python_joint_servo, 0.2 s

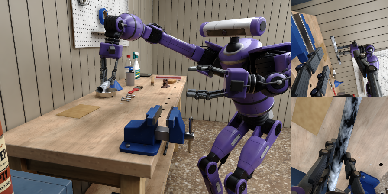R joints 144 58 -102 62 -71 88 -25, 753 -181 1063, 12 -6 -99, -83 54 -13, 26. L joints 118 117 -100 130 72 21 110, 591 201 1104, 71 -71 0, 0 0 100, 70. Torso joints 334. Camera 1098 724 1229, -50 -83 -25, -86 52 1
right.servo_j([2.507, 1.005, -1.772, 1.088, -1.235, 1.543, -0.438])
right.gripper.move(0.026)
left.servo_j([2.066, 2.039, -1.744, 2.271, 1.259, 0.366, 1.916])
left.gripper.move(0.070)
torso.move(0.334)

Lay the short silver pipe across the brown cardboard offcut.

right.servo_j([2.462, 1.019, -1.771, 1.005, -1.275, 1.515, -0.572])
right.gripper.move(0.000)
left.servo_j([2.053, 2.057, -1.733, 2.270, 1.200, 0.377, 1.976])
